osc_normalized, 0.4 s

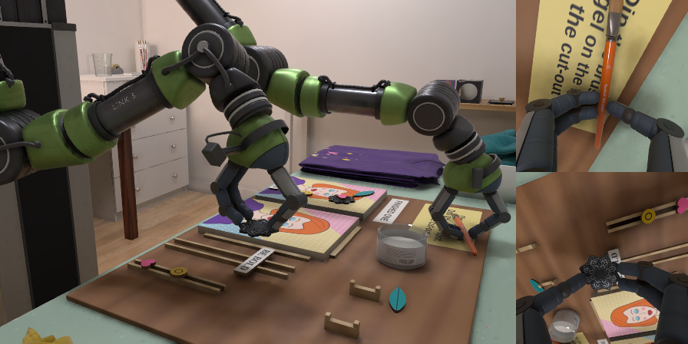R 517 -80 871, 0 0 -100, -98 18 0, 38, tips 0 -28 130, 12 27 130, -12 27 130. L 753 234 789, 0 0 -100, 95 30 0, 9, tips 0 14 129, 12 -12 131, -12 -12 131. Base. Camera 807 -587 1101, -48 84 -25, 87 50 0

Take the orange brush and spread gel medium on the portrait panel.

[0.000, 0.000, 0.000, 0.000, 0.000, 0.000, 0.63, 0.000, 0.000, 0.000, 0.000, 0.000, 0.000, 0.000, 0.000, 0.000, 0.000, 0.000, 0.000, 0.000, 0.000, 0.000, 1.00, 0.000, -0.037, -0.040, 0.000, 0.020, -0.024, 0.000, 0.020, -0.024, 0.000, 0.000, 0.000]
